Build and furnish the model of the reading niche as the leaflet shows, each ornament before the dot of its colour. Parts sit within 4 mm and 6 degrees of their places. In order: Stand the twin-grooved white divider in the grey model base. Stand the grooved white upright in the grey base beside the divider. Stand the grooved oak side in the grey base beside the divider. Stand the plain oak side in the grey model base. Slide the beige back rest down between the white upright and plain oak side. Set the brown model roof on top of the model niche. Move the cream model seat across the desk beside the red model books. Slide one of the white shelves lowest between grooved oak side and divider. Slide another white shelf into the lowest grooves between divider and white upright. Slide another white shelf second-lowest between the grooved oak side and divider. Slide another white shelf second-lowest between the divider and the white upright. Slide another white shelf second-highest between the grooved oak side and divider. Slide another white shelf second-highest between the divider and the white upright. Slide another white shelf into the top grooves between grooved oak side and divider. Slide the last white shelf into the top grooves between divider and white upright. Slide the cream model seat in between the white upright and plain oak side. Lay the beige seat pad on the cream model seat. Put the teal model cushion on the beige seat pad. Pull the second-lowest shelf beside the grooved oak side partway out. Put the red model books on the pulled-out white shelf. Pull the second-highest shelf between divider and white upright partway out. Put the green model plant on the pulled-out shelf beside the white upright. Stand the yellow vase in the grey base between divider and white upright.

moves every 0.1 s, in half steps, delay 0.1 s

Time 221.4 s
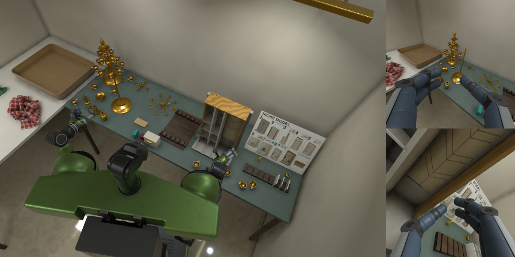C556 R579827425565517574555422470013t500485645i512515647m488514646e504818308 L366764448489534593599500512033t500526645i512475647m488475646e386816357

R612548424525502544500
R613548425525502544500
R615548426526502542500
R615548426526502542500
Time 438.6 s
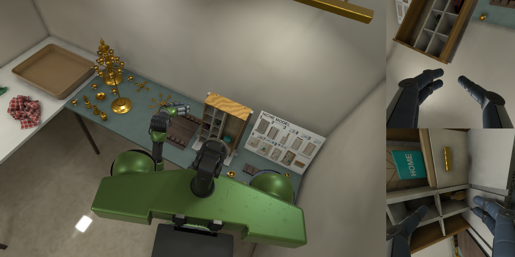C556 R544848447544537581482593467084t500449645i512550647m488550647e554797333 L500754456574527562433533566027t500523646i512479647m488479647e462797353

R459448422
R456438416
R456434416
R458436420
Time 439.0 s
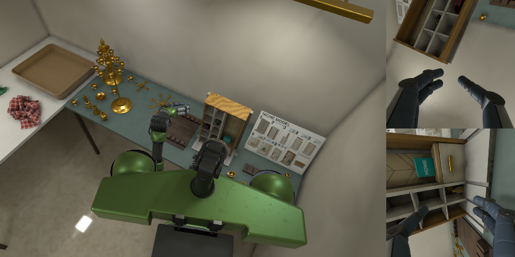C556 R538840436544537581482593467084t500449645i512550647m488550647e558799324 L500754456574527561433533566027t500523646i512479647m488479647e462797353

R464446433
R472458447
R482472465
R491484480
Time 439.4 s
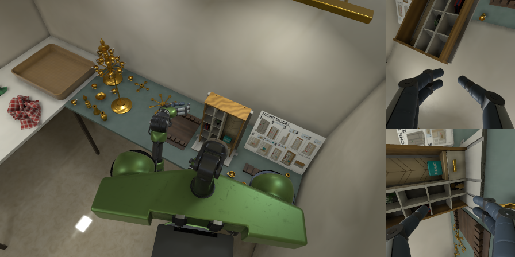C556 R532831425544537581481593467084t500449645i512550647m488550647e563801316 L500754456574527562433533566027t500523646i512479647m488479647e462797353

R496492491
R499494494
hold
hold
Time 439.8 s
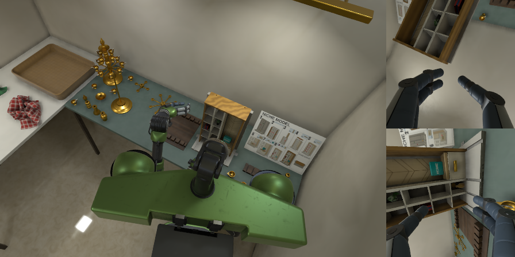C556 R532830424545537581482593467084t500449645i512550647m488550647e563801316 L500754456574527562433533566027t500523646i512479647m488479647e462797353

hold
hold
hold
hold
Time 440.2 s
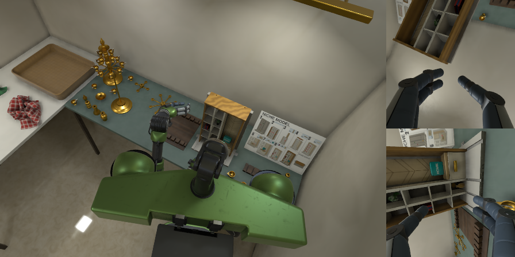C556 R532830424545537581482593468084t500449645i512550647m488550647e563801316 L500754456574527562433533566027t500523646i512479647m488479647e462797353

hold
hold
hold
hold
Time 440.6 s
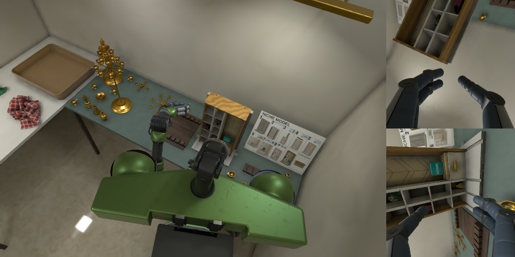C556 R532830424545537581482593468084t500449645i512550647m488550647e563801316 L500754456574527562433533566027t500523646i512479647m488479647e462797353

done
